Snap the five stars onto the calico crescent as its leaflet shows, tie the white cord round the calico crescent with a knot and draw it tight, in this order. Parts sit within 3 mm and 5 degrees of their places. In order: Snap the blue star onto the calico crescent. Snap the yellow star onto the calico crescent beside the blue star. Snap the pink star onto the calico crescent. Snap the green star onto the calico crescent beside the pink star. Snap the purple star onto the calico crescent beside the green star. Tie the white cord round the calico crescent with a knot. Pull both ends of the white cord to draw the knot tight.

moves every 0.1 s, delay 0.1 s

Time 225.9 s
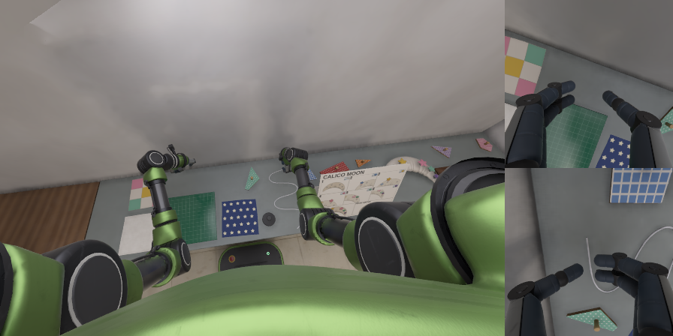C563 R546735376500600500532500405014t500484629i512515630m488515630e552650277 L415697355487594532592500539040t500529646i512472647m488472647e437653250 E492562

R501523499
R501522498
R501520499
R500518499
R500516499
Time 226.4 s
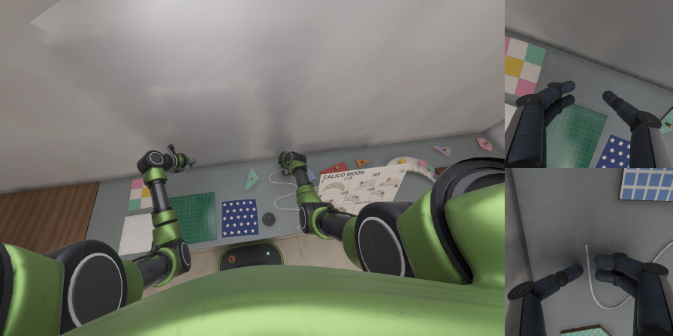C563 R546744376500600500534500406014t500484629i512515630m488515630e552649281 L415697355487594532592500539040t500529646i512472647m488472647e437652250 E492562

R500511499
hold
Rt500497503
Rm500500501
Rt500496504i500500502m500500502
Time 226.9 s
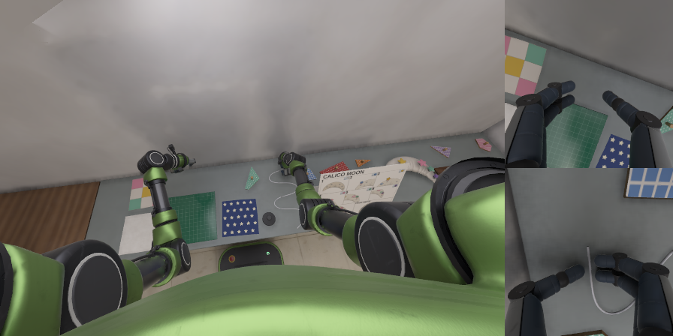C562 R546746377500600501534501406012t500486627i512515630m488515629e553648285 L415697356487594532592500539040t500529646i512472647m488472647e438653252 E492562

hold
Rt500502503i500496501m500496501
Rt500502502
Rt500503502i500496501m500496501
Rt500503502i500496501m500496501
Ri500496501m500496501
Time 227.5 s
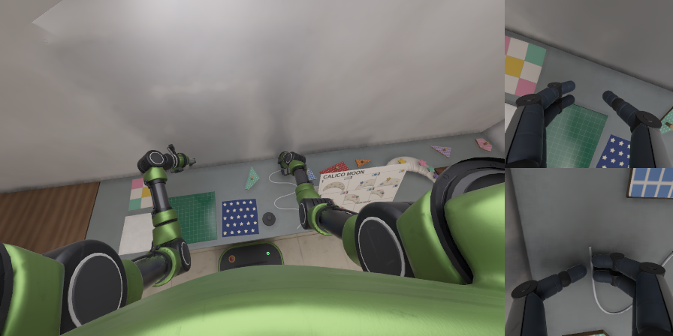C562 R546746378500600502534502406005t500489627i512512630m488511630e553648285 L415697356487594532592500539040t500529646i512472647m488472647e438653251 E492562

Rt500502502i500496501m500496501
Rt500502502i500496501m500496501
Rt500502502i500496501m500496501
Rt500502502i500496501m500496501
Rt500502502i500496501m500496501
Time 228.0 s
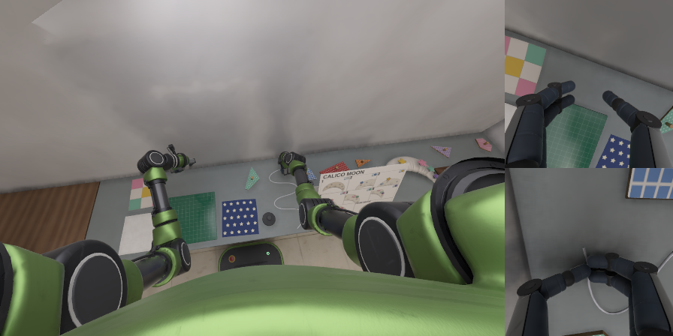C562 R546746378500600501534501406000t500494627i512506629m488505629e552648285 L415697356487594532592500539040t500529646i512472647m488472647e438653251 E492562

Rt500502502i500496501m500496501
Rt500503502i500496501
hold
Rt500503501
Rt500499501i500499500m500499500
Rt500506496i500494496m500494496
Rt500512490i500489492m500489492
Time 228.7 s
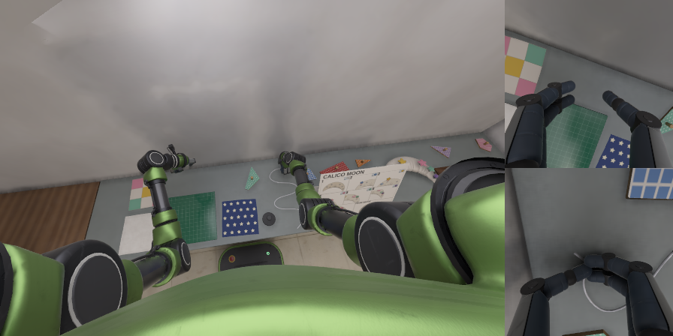C562 R546745378500600502534502406000t500495628i512503631m488503631e553648285 L415697356487594532592500539040t500529646i512472647m488472647e438653251 E492562

Rt500517487i500485490m500485490
Rm500486492
Ri500487493
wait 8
R500505496
R500498496
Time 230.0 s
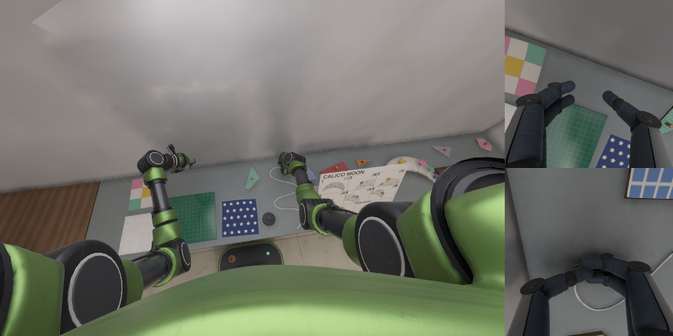C562 R546746377500600501534501406000t500497626i512500628m488501628e552648285 L415697356487594532592500539040t500529646i512472647m488472647e437653251 E492562

R499490496499499500500
R498480495500495500500t500515489
R498472495502491500500i500488492
R497469494504485499500
R497470493505480499500
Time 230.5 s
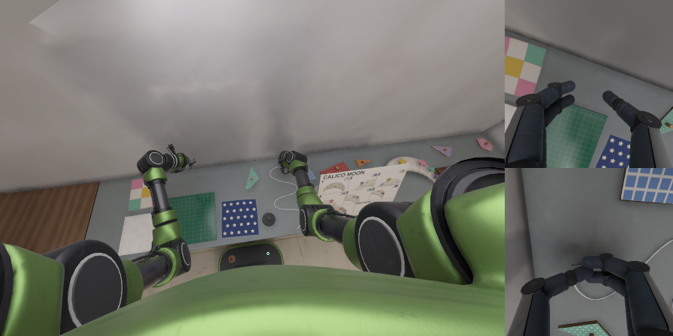C563 R545740375500600501540501408000t500497627i512500629m488501629e552649279 L415697355487594532592500539040t500529646i512472647m488472647e437652250 E492562

R496471493505477499500
R496472493506476499500
R496472493506476499500
R495471494507477499500
R495471494507477498500
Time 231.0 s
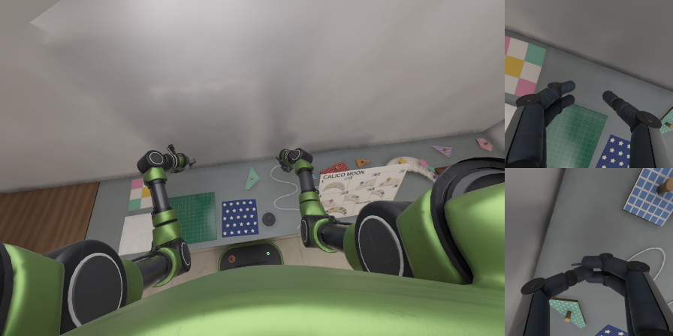C563 R544729373500600510566507426000t500497627i512500629m488501629e553652271 L415697355487594532592500539040t500529646i512472647m488472647e437652250 E492562

R495471494507477497500
R495471494508477496500
R495471496509477496500
R495471496509478495500
R495471497510478495500
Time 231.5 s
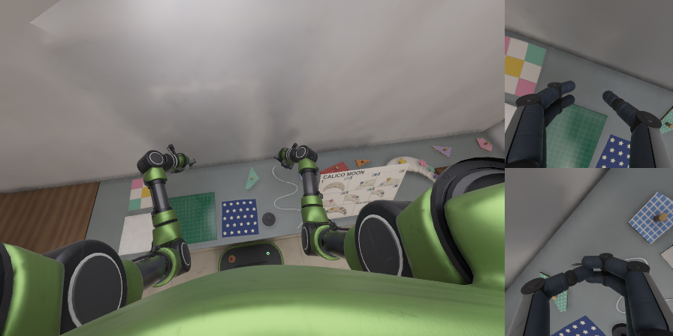C563 R541717371500598521587510452000t500497627i512500629m488501629e553653266 L415697355487594532592500539040t500529646i512472647m488472647e437653251 E492562

R494471497510478494500
R494471497510478494500
R494471497511479494500
R494470498511479494500
R494470498511479494500
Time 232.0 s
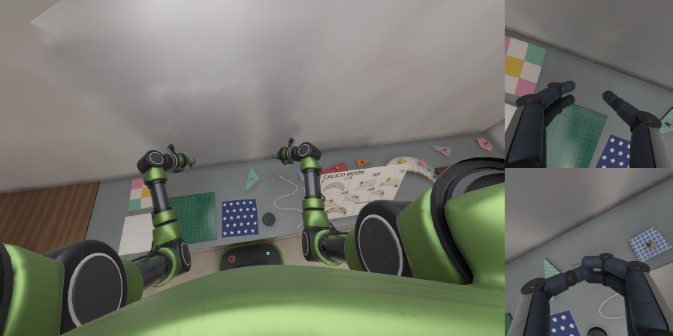C563 R539705371500593535598507482000t500497627i512500629m488501629e553653262 L415697356487594532592500539040t500529646i512472647m488472647e437653251 E492562

R493470498511480493500
R492469498512480493500
R491468499513481492500
R491467499514481492500
R490466499514482491500
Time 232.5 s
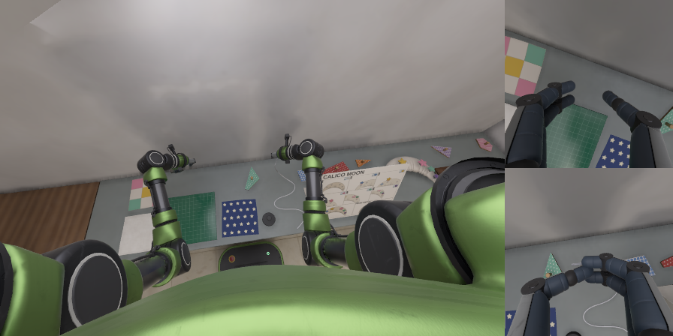C563 R536692371497586550599497511000t500497627i512500629m488501629e553653259 L415697356487594532592500539040t500529646i512472647m488472647e437653251 E492562

R488465499514483490500
R487464500515484489500
R486463501516485489500
R485463501517486488500
R484462502517487488500
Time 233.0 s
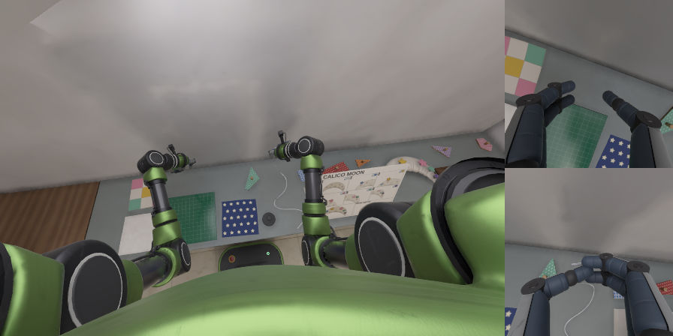C563 R531678372495575566593479531000t500497627i512500629m488500629e552654256 L415697356487594532592500539040t500529646i512472647m488472647e437653251 E492562

R483462502518488488500
R483461502518488489500
R483461501518488489500
R484461502518488488500
R483460502519488488500
